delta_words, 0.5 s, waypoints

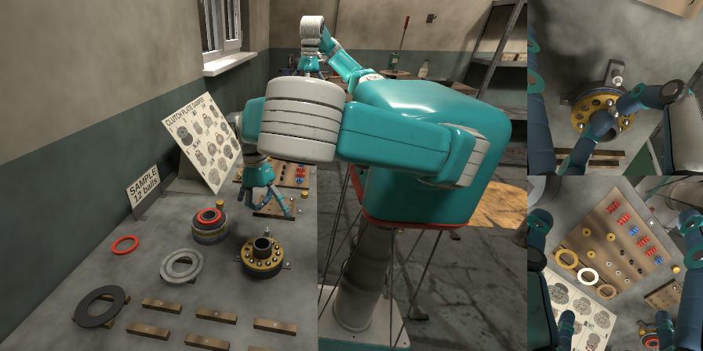R 163 214 992, 0 100 0, -12 0 -99, 126, tips 0 -72 123, 71 0 123, 0 71 123, -71 0 123. L -1 412 535, 13 99 -9, 62 -1 78, 8, tips 0 10 110, 82 0 119, 0 -11 110, -80 0 120. Camera 1366, 0 51 86, 100 -1 0

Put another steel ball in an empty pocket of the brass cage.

R down 1 tipaway 0i501500500m500501500r499500500 L left 33 down 9 near 79 tipnear 4 cw 1 tipright 3 close 8t500497498i500500500m500504497r501500500
